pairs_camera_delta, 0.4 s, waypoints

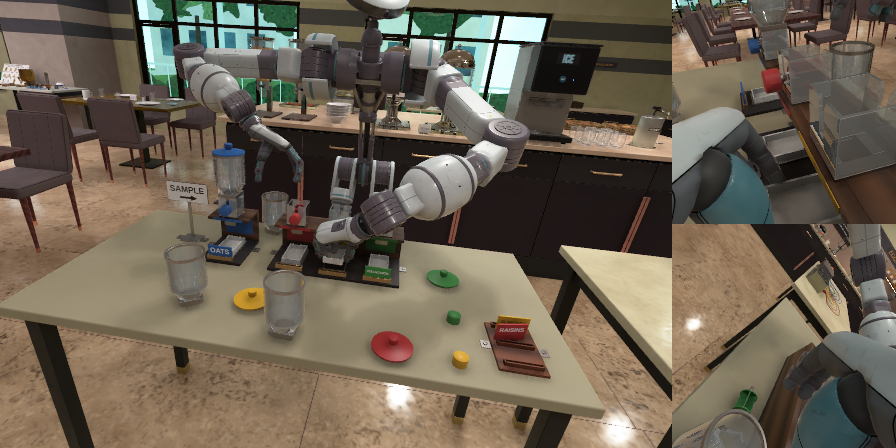R -190 -153 1190, 0 99 10, 100 1 -8, 107, tips 22 -6 153, 30 122 155, 6 122 155. L -6 87 1027, -1 65 76, 99 14 -10, 31, tips 21 -23 153, 21 -93 154, 9 -56 79. Base. Camera 1316, 6 -91 -41

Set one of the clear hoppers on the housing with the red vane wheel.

R: position x=-13 y=+17 z=+30 rotation rx=-1.7 ry=-13.1 rz=-1.7 grip=+1 thumb thumb_x=+0 thumb_y=-1 thumb_z=+0 index index_x=+0 index_y=+0 index_z=+0 middle middle_x=+0 middle_y=+0 middle_z=+0 | L: position x=+0 y=+0 z=+0 grip=-15 thumb thumb_x=+1 thumb_y=-17 thumb_z=-3 index index_x=+2 index_y=+18 index_z=-3 middle middle_x=+0 middle_y=+0 middle_z=+0 | base forward=+0 left=+0 turn_left=+0.0
